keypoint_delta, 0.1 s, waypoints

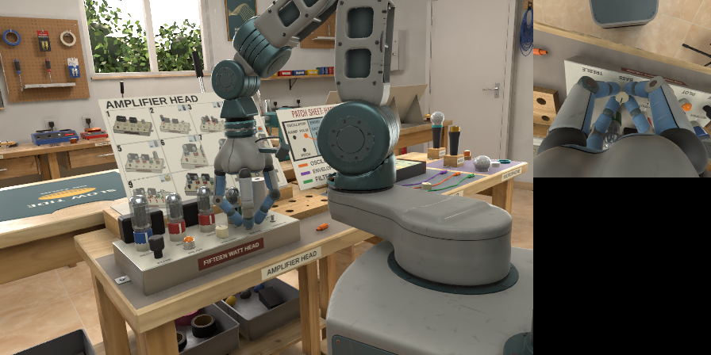R -52 236 721, 0 100 0, -100 0 -9, 17, tips 0 -18 156, 18 0 156, 0 18 157, -18 0 156. Base. Camera 306, -1 22 98, 100 7 0

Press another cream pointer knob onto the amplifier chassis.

R500500500486501499515500502t500509496i484500492m500485492r516500492 B500500500
